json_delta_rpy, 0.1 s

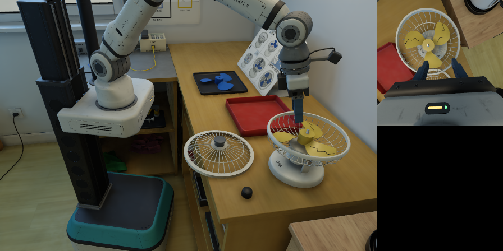R 684 -234 242, 26 -5 -96, -9 -100 3, 58. Base. Camera 464 -886 630, -10 81 -58, 99 13 2

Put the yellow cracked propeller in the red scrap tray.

{"arm": {"position": {"x": 11.7, "y": 10.8, "z": -4.5}, "rotation": {"roll": 0.3, "pitch": -1.4, "yaw": -2.8}}}
